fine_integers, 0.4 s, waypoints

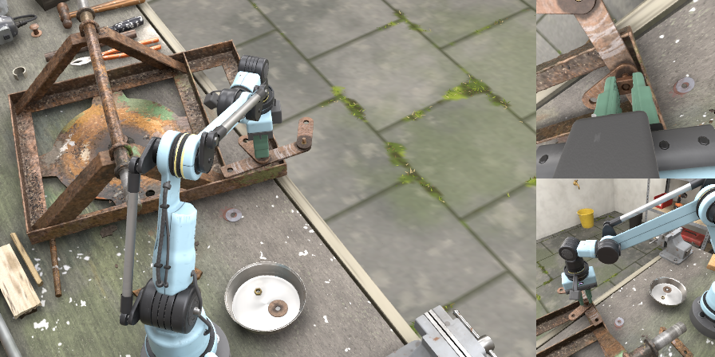R 337 311 93, 0 0 -100, -42 -91 0, 18. Camera -148 -683 1299, 29 58 -76, 86 -50 -6
33709,31118,9343,-30687,6703,-28,1776

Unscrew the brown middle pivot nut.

33708,31106,9248,-30263,-8378,-14,25
